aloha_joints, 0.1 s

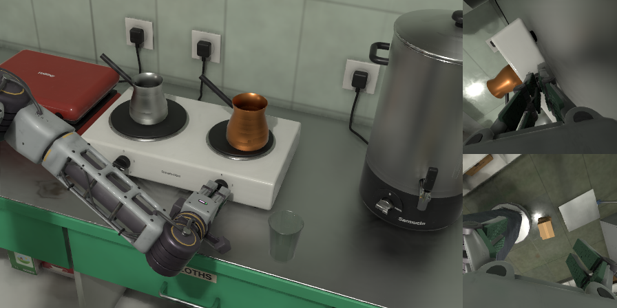R joints 17 111 5 134 -60 91 -138, 353 -336 270, 0 0 -100, 0 -100 0, 112. L joints 73 68 -107 118 -5 -95 -167, 573 454 49, 67 70 -24, -34 1 -94, 9. Torso joints 351. Camera 179 -358 814, 38 71 -59, 90 -44 4
[1.274, 1.189, -1.872, 2.058, -0.093, -1.651, -2.907, 0.08, 0.288, 1.933, 0.091, 2.341, -1.051, 1.594, -2.401, 1.00, 0.351]

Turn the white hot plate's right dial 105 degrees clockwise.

[1.275, 1.197, -1.873, 2.065, -0.093, -1.647, -2.909, 0.00, 0.291, 1.933, 0.089, 2.342, -1.052, 1.595, -2.400, 1.00, 0.352]
